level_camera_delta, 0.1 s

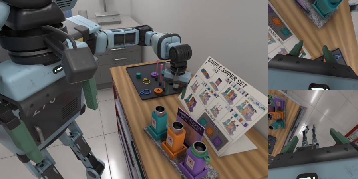R -113 200 193, 0 100 0, -48 0 -88, 110. L 183 493 660, 0 100 -1, -86 1 51, 68. Base. Camera 658, -1 57 82, 100 2 0

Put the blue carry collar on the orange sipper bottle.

R500500500 L483520549500506500500 B500500500
